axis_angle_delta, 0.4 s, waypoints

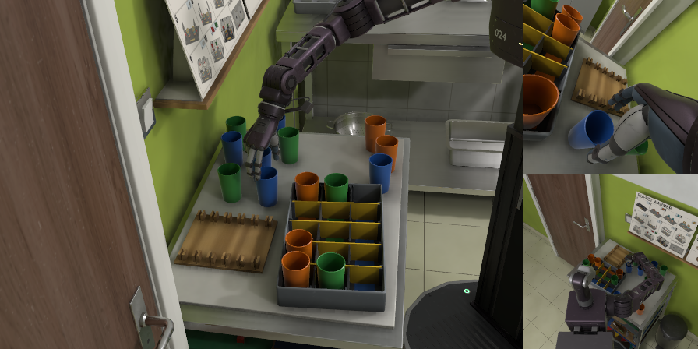R 598 -228 119, 0 0 -100, 87 49 0, 73, tips 13 -3 104, 20 82 105, 5 82 105, -8 33 55, -18 33 50. Base. Camera 1060 858 934, -31 -75 -58, -90 43 -7

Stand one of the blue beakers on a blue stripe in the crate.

position: 0.0 -0.1 -0.5; rotation: -0.26 -0.36 0.90 0.3; gripper: 7.2; thumb: 0.0 0.2 0.0; index: 0.0 -0.2 0.0; middle: 0.0 -0.2 0.0; ring: 0.0 0.0 -0.1; little: 0.0 0.0 0.0
base: 0.0 0.0 0.0
